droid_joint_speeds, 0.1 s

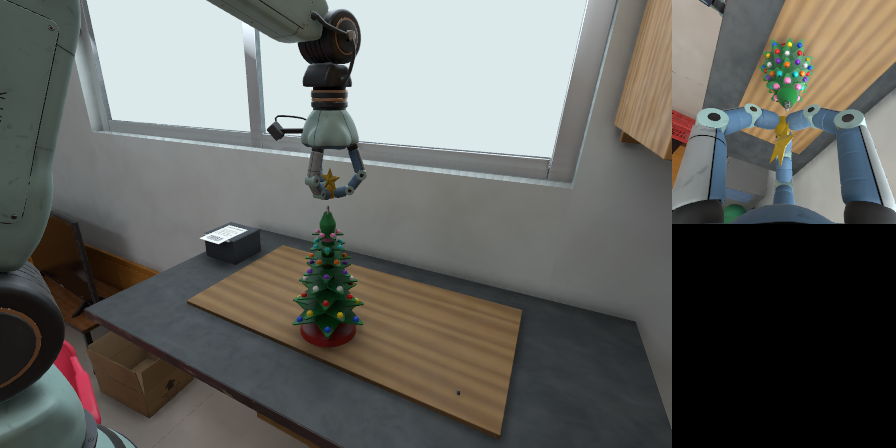R joints 6 6 96 0 71 -15, 437 -48 295, -1 -1 -100, 99 15 -1, 9, tips 0 -14 132, 10 6 132, -11 6 131. Torso joints 278. Base. Camera -35 -435 482, 73 58 -36, 62 -78 0

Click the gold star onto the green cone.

[-0.06, 0.00, 0.02, -0.01, -0.01, 0.06, 1.00, 0.000, -0.040, 0.040, 0.040, 0.020, 0.060, -0.040, 0.020, 0.060, 0.000, 0.000, 0.000, 0.00]
